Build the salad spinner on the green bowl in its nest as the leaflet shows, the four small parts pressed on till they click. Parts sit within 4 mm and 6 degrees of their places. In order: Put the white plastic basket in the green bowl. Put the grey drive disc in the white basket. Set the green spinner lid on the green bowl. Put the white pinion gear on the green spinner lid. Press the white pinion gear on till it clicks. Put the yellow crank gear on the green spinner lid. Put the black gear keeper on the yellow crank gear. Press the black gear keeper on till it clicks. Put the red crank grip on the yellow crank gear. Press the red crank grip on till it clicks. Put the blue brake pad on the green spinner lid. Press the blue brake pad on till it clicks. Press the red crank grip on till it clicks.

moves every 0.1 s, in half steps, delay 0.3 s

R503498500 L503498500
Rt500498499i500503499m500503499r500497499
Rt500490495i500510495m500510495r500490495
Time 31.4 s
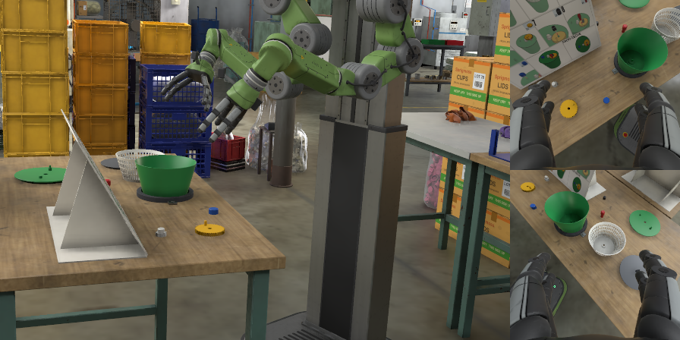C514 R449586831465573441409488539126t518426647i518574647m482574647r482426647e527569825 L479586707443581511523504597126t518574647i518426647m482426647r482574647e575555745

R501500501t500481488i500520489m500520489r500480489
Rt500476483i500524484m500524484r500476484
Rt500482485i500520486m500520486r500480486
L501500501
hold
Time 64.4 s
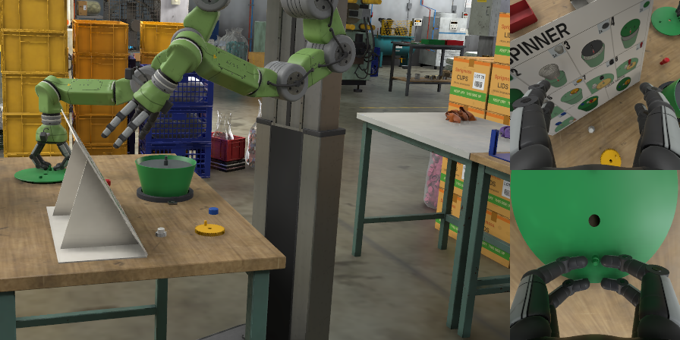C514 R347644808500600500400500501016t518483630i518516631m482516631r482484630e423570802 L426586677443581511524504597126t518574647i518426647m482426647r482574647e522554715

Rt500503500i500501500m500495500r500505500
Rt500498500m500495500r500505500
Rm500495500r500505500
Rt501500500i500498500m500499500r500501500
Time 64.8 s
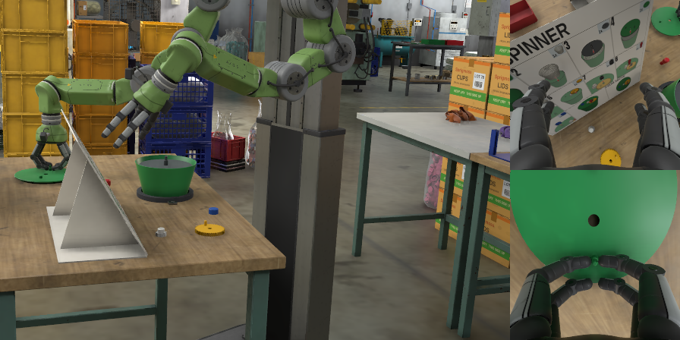C514 R347644808500600500400500501007t518488631i518512631m482511630r482489630e423569802 L426586677443581511524504597126t518574647i518426647m482426647r482574647e522554715

Rt500505498i500492497m500495497r500505497
Rt500510495i500487493m500490492r500510492
Rt500511493i500484490m500486490r500514490
R503494500t500510494i500486491
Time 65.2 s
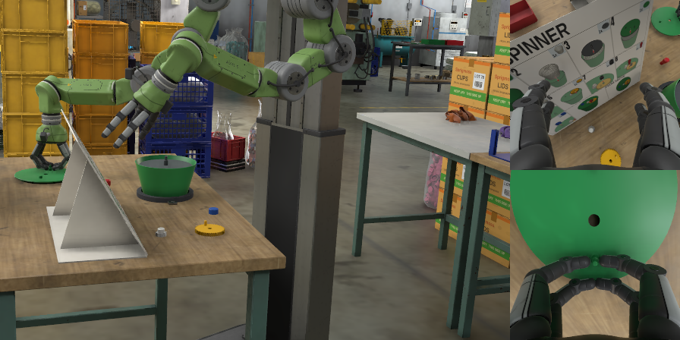C514 R347644808500600500400500501009t518488631i518513631m482507631r482493631e423569802 L426586677443581511524504597126t518574647i518426647m482426647r482574647e522554715

R501488501i500485492m500487492r500513492
R501472504
R501454513500496500500i500485491
R497436532500490500500
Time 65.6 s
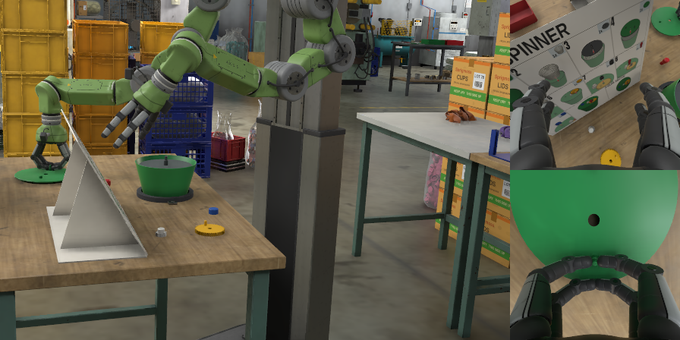C514 R347644808500600500400500501005t518490630i518511630m482506629r482494629e423570802 L426586677443581511524504597126t518574647i518426647m482426647r482574647e522554715

R492424551499484499500
R488414558499478499500
R489410556499474499500
R489408553499474499500
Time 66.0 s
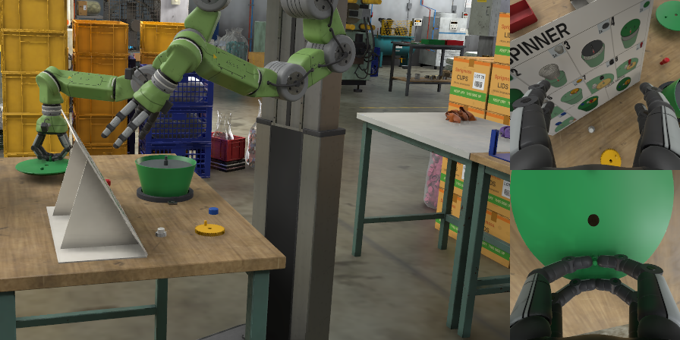C514 R346633813499600500400499496004t518490630i518511630m482506629r482494629e422567805 L426586677443581511524504597126t518574647i518426647m482426647r482574647e522554715

R491412552499476499500
R491426555499480499500
R489448556500484500500
R491468549500490500500
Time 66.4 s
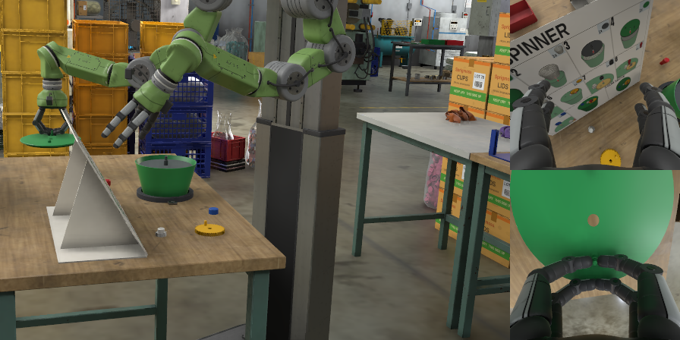C514 R343614825500600499402499478004t518490630i518511630m482506629r482494629e418560811 L426586677443581511524504597126t518574647i518426647m482426647r482574647e522554715

R494482538500494500500
R498490521
hold
hold
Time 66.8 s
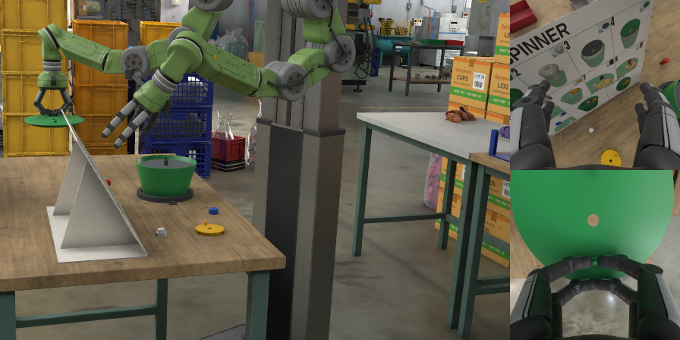C514 R340605836500600498405499468004t518490630i518511630m482506629r482494629e413554816 L426586677443581511524504597126t518574647i518426647m482426647r482574647e522554715

R504498499500500500500
hold
B499504500
B497512500
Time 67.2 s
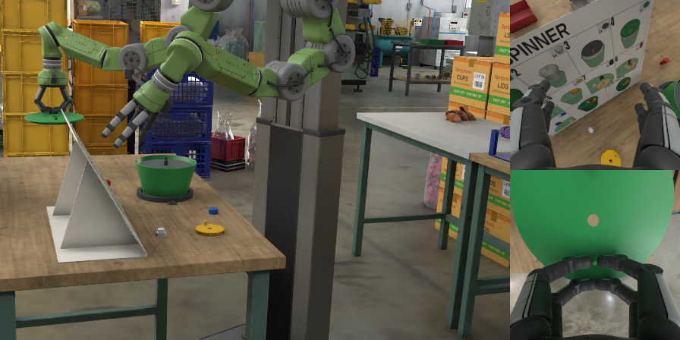C514 R340604837500600499405500467004t518490630i518511630m482506629r482494629e413554816 L426586677443581511524504597126t518574647i518426647m482426647r482574647e522554715

B494521500
B492530500
B490538500
B488545500
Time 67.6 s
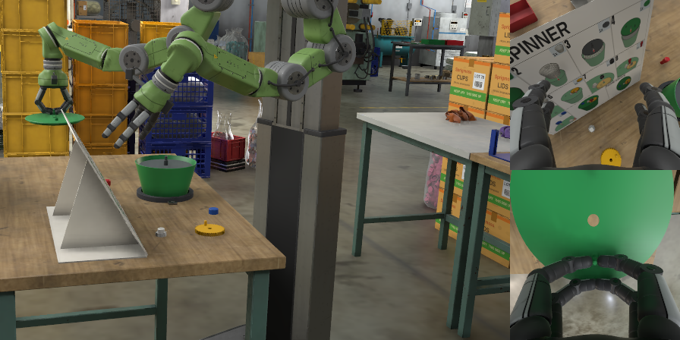C514 R342605836501600498405500467004t518490630i518511630m482506629r482494629e417554814 L428586675443581511524504597126t518574647i518426647m482426647r482574647e526554712

R506494497 B486551500
B485555499
B484560499
B483563500
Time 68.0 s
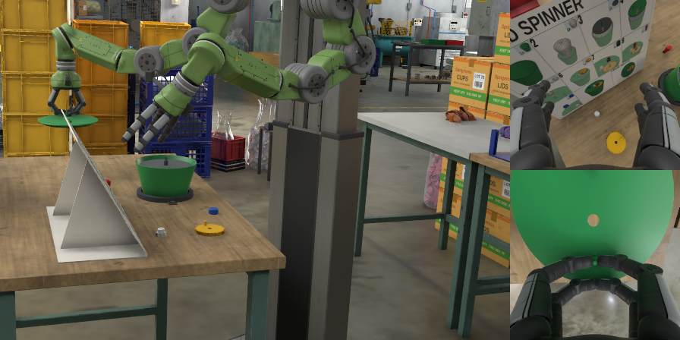C514 R358604826500600499406500467004t518490630i518511630m482506629r482494629e434554803 L444586665443581511524504597126t518574647i518426647m482426647r482574647e543554702

B482566500
B481568500
B481568500
B482566500
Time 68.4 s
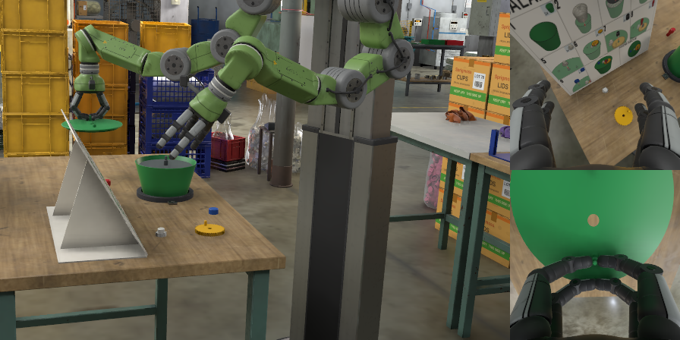C514 R381604811500600498405500467004t518490630i518511630m482506629r482494629e457554788 L467586650443581511524504597126t518574647i518426647m482426647r482574647e566554686

B483563499
B484561499
B485556500
B486550500
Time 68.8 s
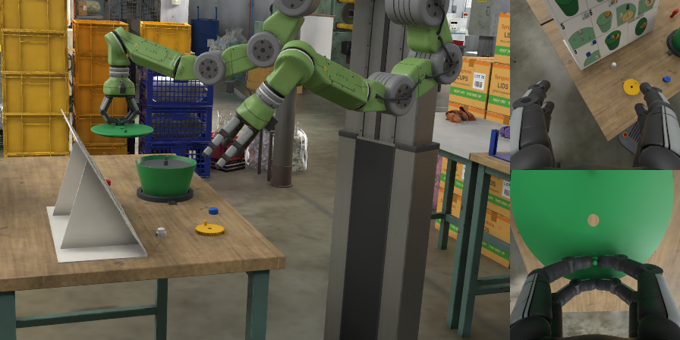C514 R407604794500600499405499467004t518490630i518511630m482506629r482494629e482554772 L493586633442581511524504597126t518574647i518426647m482426647r482574647e591554670

B488544500
B490538500
B492529500
B494521500
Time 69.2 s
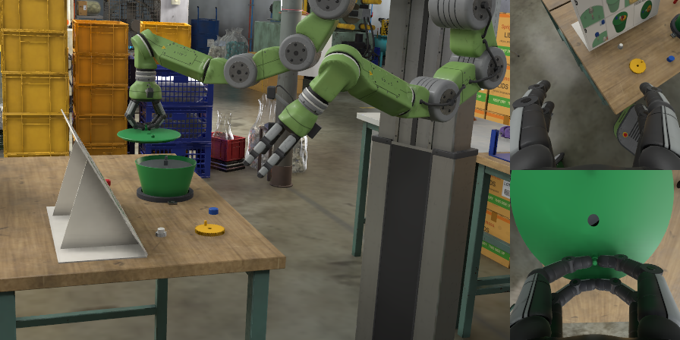C514 R427604781500600499405500468004t518490630i518511630m482506629r482494629e502554759 L513586620442581511524504597126t518574647i518426647m482426647r482574647e610554657

B497512500
hold
hold
hold
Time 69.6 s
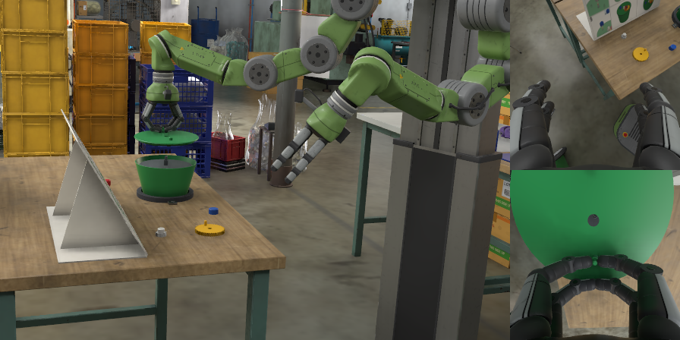C514 R438604774500600499405499468004t518490630i518511630m482506629r482494629e510554753 L524586613442581511524504597126t518574647i518426647m482426647r482574647e619554652

hold
hold
Ri499485490
hold
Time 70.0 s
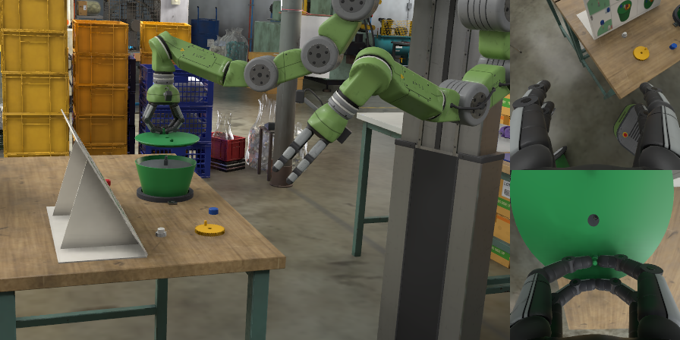C514 R437605775500600498405500468004t518490630i518511630m482506629r482494629e510554754 L522586614443581511524504597126t518574647i518426647m482426647r482574647e619554652

hold
hold
hold
R500514494i499485490
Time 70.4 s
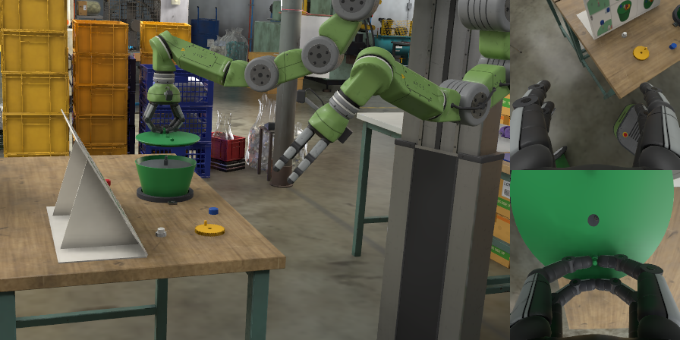C514 R438604775500600499405500468004t518490630i518511630m482506629r482494629e510554753 L523586614442581511524504597126t518574647i518426647m482426647r482574647e619554652

R500528489i499485490
R500532489500498500500i499485490
R499526490i499485490
R500514494i499485490
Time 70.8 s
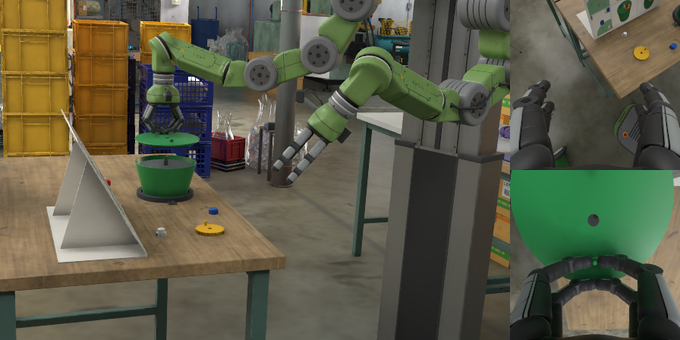C514 R437607774501600498405500468004t518490630i518511630m482506629r482494629e510555753 L523586614443581511524504597126t518574647i518426647m482426647r482574647e619554652

Rt500509495i499485490
Ri499485490
Ri499485490
Ri499485490
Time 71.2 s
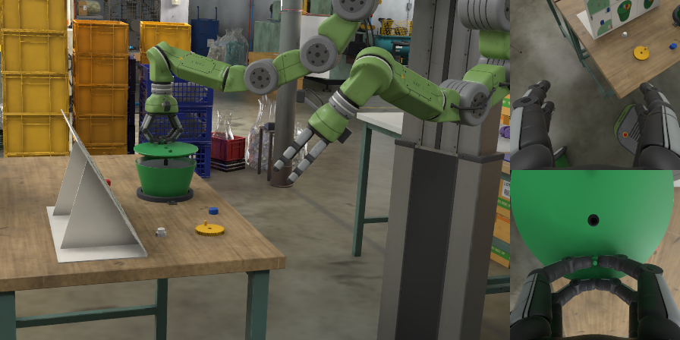C514 R436612773501600499406500467004t518490630i518511630m482506629r482494629e510556752 L523586614443581511524504597126t518574647i518426647m482426647r482574647e619554652

Ri498485490
Ri498485490
R504498499i498485490
Ri498485490
Ri498485490
Ri498485490
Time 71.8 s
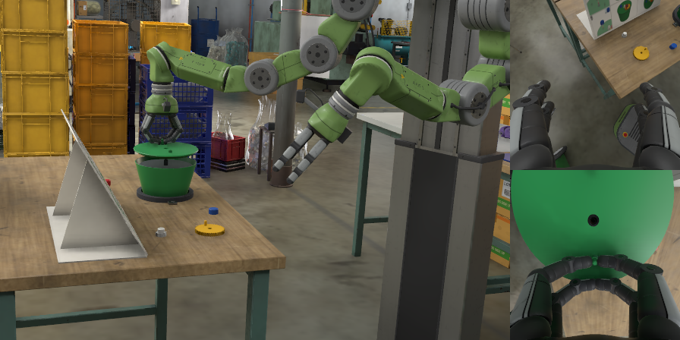C514 R436612773500600499406500467004t518490630i518510630m482506629r482494629e510556752 L523586614443581511524504597126t518574647i518426647m482426647r482574647e619554652

Ri498485490
R503500500497500500500i498485490
R503504503494502500500i498485490
R504508504i498485490
R503508503i498485490
R503506500i498485490
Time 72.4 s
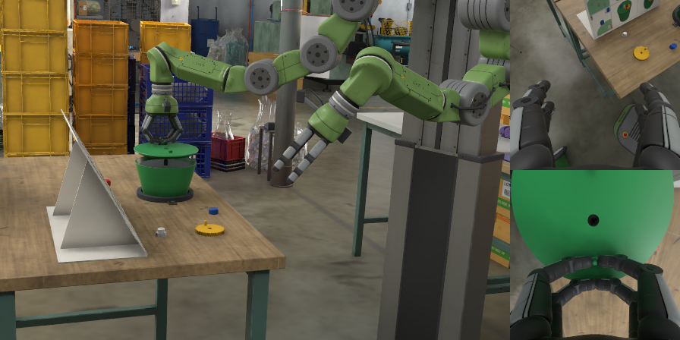C514 R437613773501600497405499467004t518490630i518510630m482506629r482494629e510556753 L523586614443581511524504597126t518574647i518426647m482426647r482574647e619554652

R503506500i498485490
R503510500i498485490
R503512500i498485490
R503512500i498485490
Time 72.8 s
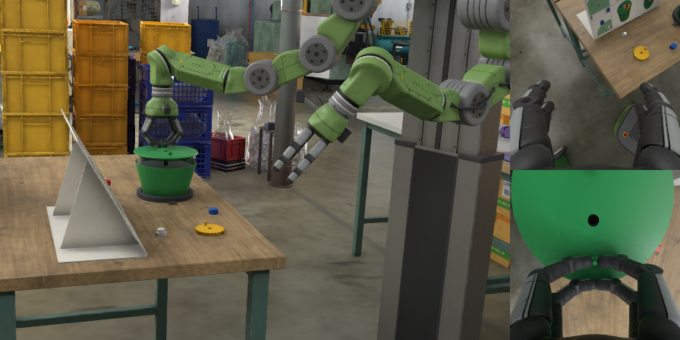C514 R437615773501600496405499468004t518490630i518510630m482506629r482494629e510557753 L523586614443581511524504597126t518574647i518426647m482426647r482574647e619554652

R503512500i498485490
R504512499i498485490
R504510499i498485490
R503506500i498485490
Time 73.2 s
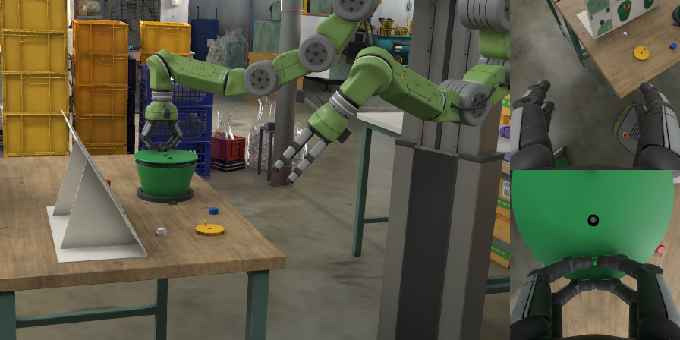C514 R436618773501600496405499468004t518490630i518510630m482506629r482494629e510557753 L523586614443581511524504597126t518574647i518426647m482426647r482574647e619554652

R503504500i498485490
R503502500i498485490
Ri498485490
Ri498485490
